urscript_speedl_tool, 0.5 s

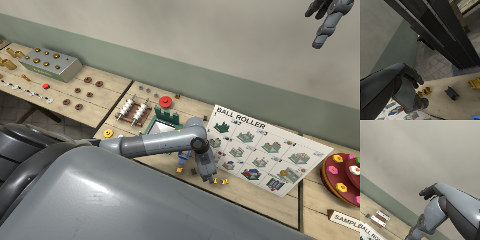R 288 170 326, 0 100 1, 37 -1 93, 96, tips 17 -13 122, 29 106 123, 6 107 125, -18 107 121. L 109 656 130, 26 97 2, -22 4 98, 35, tips 16 -21 124, 26 -73 125, 6 -73 125, -13 -40 66. Base. Head 22 60. Camera 1549, 0 87 50, 100 0 0

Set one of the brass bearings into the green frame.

speedl(in_tool([0.000, 0.000, 0.000, 0.00, 0.00, 0.00]), a=5) # right
rq_move(0) # right
set_thumb([0.000, 0.000, 0.000]) # right
set_index([0.000, 0.000, 0.000]) # right
set_middle([0.000, 0.000, 0.000]) # right
set_ring([0.000, 0.000, 0.000]) # right
speedl(in_tool([-0.043, -0.077, 0.069, -0.01, -0.08, 0.26]), a=5) # left
rq_move(157) # left
set_thumb([0.000, 0.000, 0.000]) # left
set_index([0.000, 0.000, 0.000]) # left
set_middle([0.000, 0.000, 0.000]) # left
set_ring([0.000, 0.000, 0.000]) # left
set_base([0.000, 0.000, 0.000])
set_head([0.00, 0.00])
